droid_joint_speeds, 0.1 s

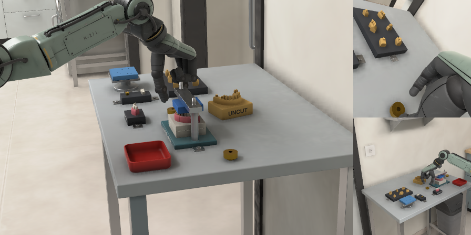R joints -10 33 75 8 -72 -13, 766 163 61, 0 0 -100, 92 38 0, 22, tips 19 28 149, 20 85 150, 8 53 89, -13 48 79. Torso joints 677. Camera 297 -1141 495, 32 88 -34, 93 -36 -4

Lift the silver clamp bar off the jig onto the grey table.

[0.08, -0.02, 0.61, -0.31, -0.51, 0.53, 0.83, 0.001, 0.017, -0.002, 0.001, -0.013, -0.002, 0.000, 0.000, 0.000, 0.000, 0.000, 0.000, 0.000]
